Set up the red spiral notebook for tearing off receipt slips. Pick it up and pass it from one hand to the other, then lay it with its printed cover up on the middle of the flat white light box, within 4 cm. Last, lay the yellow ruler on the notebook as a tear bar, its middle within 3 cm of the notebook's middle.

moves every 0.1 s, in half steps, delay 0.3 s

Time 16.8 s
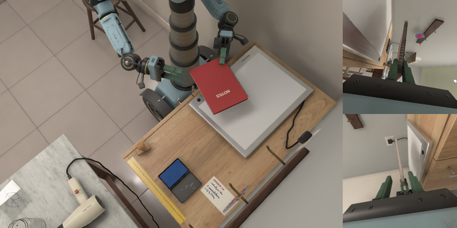C568 R490734381594504467494600495044e412692457 L531738395480501402500400499013e506710508

R477488399475492531500 L534512540497488500500
R477490399475492531500 L533518539498490499500
R477494399472490531500 L531522538498490499500
R477500399474492533500 L529526537497492500500
R475504397474494535500 L524530534499492502500
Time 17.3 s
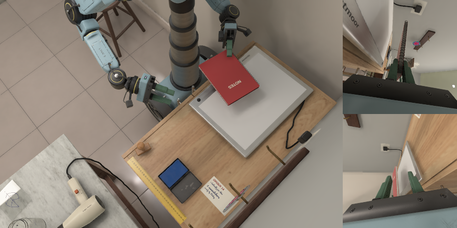C568 R481731353592525471466589469044e395693431 L540741407492501400500400499013e504707514

R474510399473494537500 L519530528
R472518398473496537500 L514530521497496500500
R474524399474496538500 L511526514
R472530401477496541500e503476410 L505522509
R471536402480498543500 L502516507
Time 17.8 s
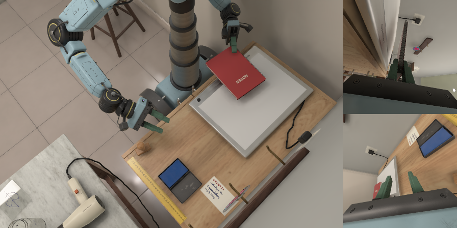C568 R475733327584545468445565447044e389689407 L546749415498501400500400499013e504707515

R473540403482498545500 L502508504
R473544406485498544500 L502502501
R471548409489498542500
R473548416493498541500
R477544427497498536500
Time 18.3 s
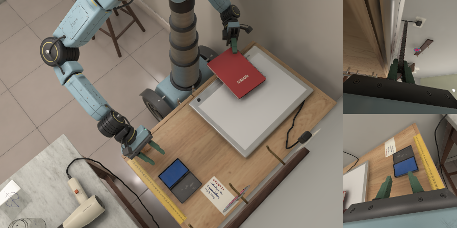C568 R467744297560569459428524435044e392682377 L548754417499501400500400499013e506708514

R482530449500498526500
R490518471500500516500
R494510488499500507500
hold
hold
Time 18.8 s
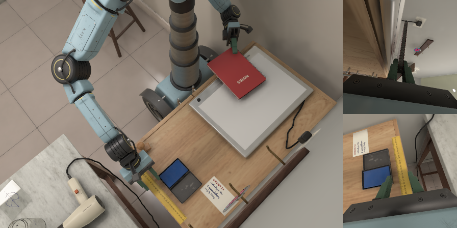C568 R461753280539582457426500433044e403684364 L548754417499501400500400499013e506708514

hold
hold
hold
L500496500
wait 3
R500510500 L500504500
